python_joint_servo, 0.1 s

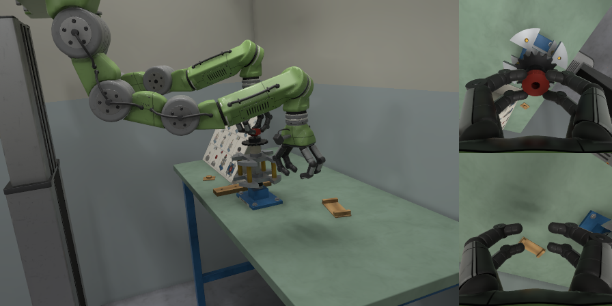R joints 14 17 43 46 131 134 2, 585 -323 152, 1 1 -100, -41 91 0, 36, tips 18 -26 130, 18 26 130, -18 27 131, -18 -26 131. L joints -29 27 55 25 52 -137 106, 562 -76 236, -1 -1 -100, -91 -42 1, 26, tips 18 22 131, 18 -20 131, -18 -19 130, -18 20 131. Torso joints 783. Base. Camera 96 -1195 485, 31 92 -25, 94 -34 -8
right.servo_j([0.247, 0.292, 0.752, 0.810, 2.282, 2.340, 0.032])
right.gripper.move(0.036)
right.move_thumb(0.018, -0.026, 0.130)
right.move_index(0.018, 0.026, 0.130)
right.move_middle(-0.018, 0.027, 0.131)
right.move_ring(-0.018, -0.026, 0.131)
left.servo_j([-0.514, 0.480, 0.951, 0.445, 0.914, -2.395, 1.851])
left.gripper.move(0.026)
left.move_thumb(0.018, 0.022, 0.131)
left.move_index(0.018, -0.020, 0.131)
left.move_middle(-0.018, -0.019, 0.130)
left.move_ring(-0.018, 0.020, 0.131)
torso.move(0.783)
base.move(0.000, 0.000, 0.000)

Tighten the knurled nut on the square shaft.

right.servo_j([0.248, 0.292, 0.751, 0.811, 2.283, 2.339, 0.031])
right.move_thumb(0.018, -0.026, 0.131)
left.servo_j([-0.517, 0.493, 0.891, 0.516, 0.951, -2.449, 1.387])
left.gripper.move(0.011)
left.move_thumb(0.018, 0.016, 0.128)
left.move_index(0.018, -0.010, 0.126)
left.move_middle(-0.018, -0.011, 0.126)
left.move_ring(-0.018, 0.009, 0.126)
